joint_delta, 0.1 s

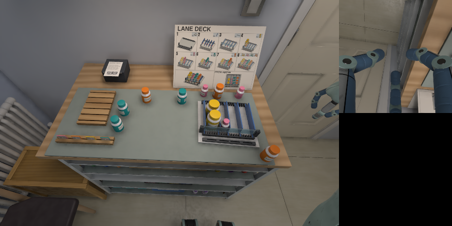R joints 38 33 80 7 61 -111, 453 -344 997, 2 2 -100, 34 94 2, 41, tips 0 -29 147, 25 14 147, -25 14 147. Torso joints 272. Base. Head 3 54. Camera 45 213 1512, 59 3 -81, 5 -100 0

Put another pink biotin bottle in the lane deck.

R452483514490476697501t500500500i501500500m500500500 B500500500
